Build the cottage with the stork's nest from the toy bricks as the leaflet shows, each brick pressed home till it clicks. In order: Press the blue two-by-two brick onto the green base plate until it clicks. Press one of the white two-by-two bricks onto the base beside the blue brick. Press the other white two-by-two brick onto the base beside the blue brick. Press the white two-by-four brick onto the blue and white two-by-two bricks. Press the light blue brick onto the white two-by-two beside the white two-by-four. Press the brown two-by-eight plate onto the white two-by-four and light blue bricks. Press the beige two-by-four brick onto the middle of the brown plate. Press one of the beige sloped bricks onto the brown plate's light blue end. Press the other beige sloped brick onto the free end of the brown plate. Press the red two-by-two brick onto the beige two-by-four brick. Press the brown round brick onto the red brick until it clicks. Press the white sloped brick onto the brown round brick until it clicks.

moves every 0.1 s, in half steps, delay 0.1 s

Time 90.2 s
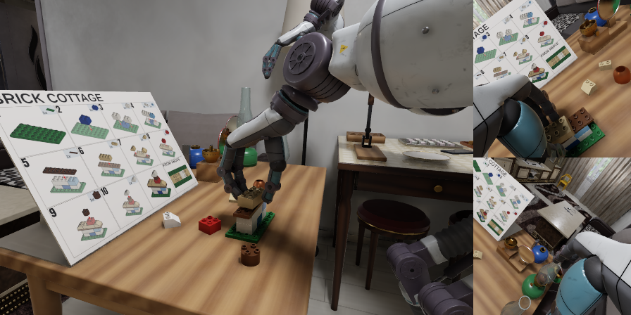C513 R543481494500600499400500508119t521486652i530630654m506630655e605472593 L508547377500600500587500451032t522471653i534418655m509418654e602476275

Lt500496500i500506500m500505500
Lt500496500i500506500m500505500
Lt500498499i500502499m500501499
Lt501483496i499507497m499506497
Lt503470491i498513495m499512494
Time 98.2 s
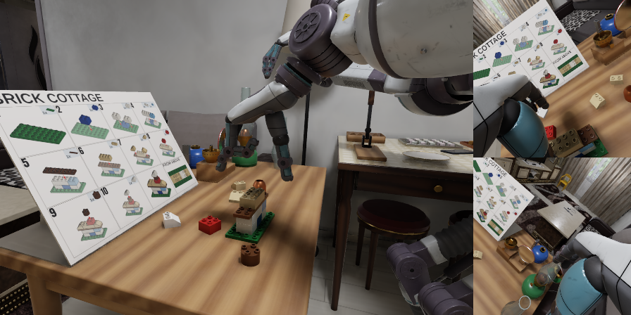C513 R543481494500600500400500508119t521486652i530630654m506630655e605472593 L507536382499600500594501465074t521507653i521380655m508446593e596470278

L492506582500464500500t500489500i500511500e411472561
L490510597500456500500t500489500i500510500e391464583
L489514605500452500500t500489500i500511500e381464603
L489518609500450500500t500489500i500511500e377472620
L489520609498448500500t500489500i500511500e380478633
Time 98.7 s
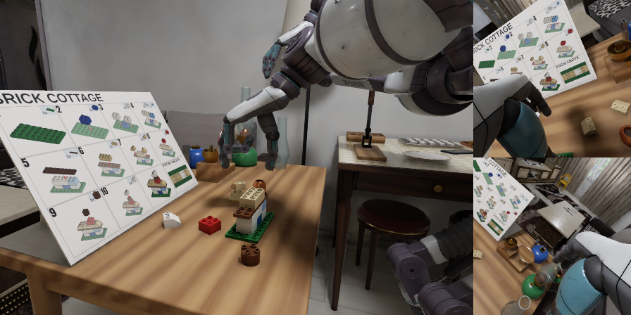C513 R543481494500600500400500508119t521486652i530630654m506630655e605472593 L504539407500600501600500505045t521488653i521399655m508446593e570463300

L489528607498448500500t500490500i500505500e387486645
R500500500500500500500 L491532604498450500500t500491500i500505500e401494647
L493534592500456500500t500499500i500504500e420508633
L494530576500462500500t501490499i502516498m500500497e438516612
L495528548500474500500t500501500i500502500m501500500e462514573
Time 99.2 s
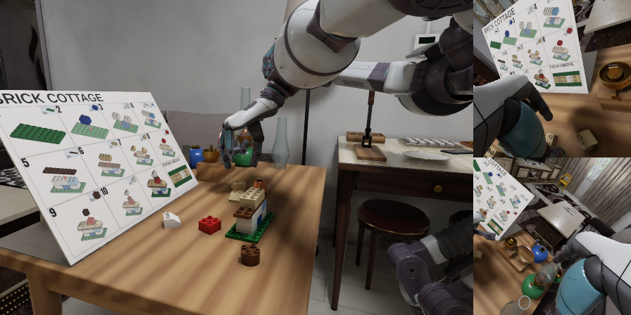C513 R543481495500600500400500508119t521486652i530630654m506630655e605472593 L502546430500600501591500542031t521478653i522407655m508446593e547463333

L498526524500488500500t500497500i500503500
L499518506500496500500t500502500i499494501m500500502
L500506502
hold
L500500500
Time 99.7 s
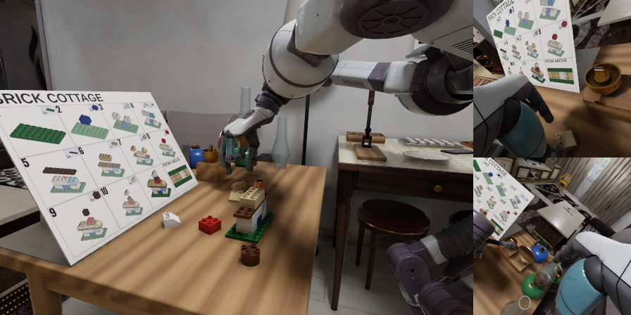C513 R543481494500600500400500508119t521486652i530630654m506630655e605472593 L502550435500600500586500551028t522476653i522409655m509446593e544465339

L500502500t500498500i500502500
L500514500t500495500i501505500
L500530500
L500544500t499496500i500505500
L500548500t500497500i500505500e493524511
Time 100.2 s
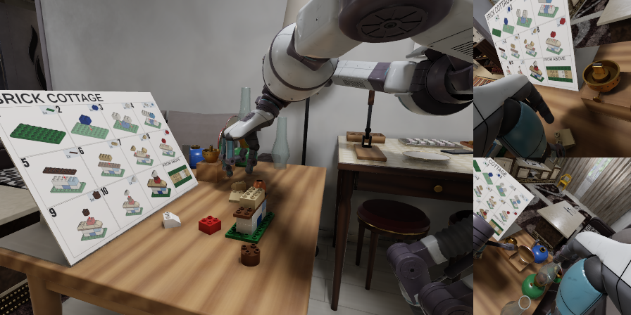C513 R543481494500600500400500508119t521486652i530630654m506630655e605472593 L502554435500600500586500550022t522472653i523413655m508446593e543468339

L500538500t500497500i500505500e495514508
L500524500t500497500i501505500
L500510500t500497500i501505500
Lt500497500i500502500
Lt500496500i500505499m500500499
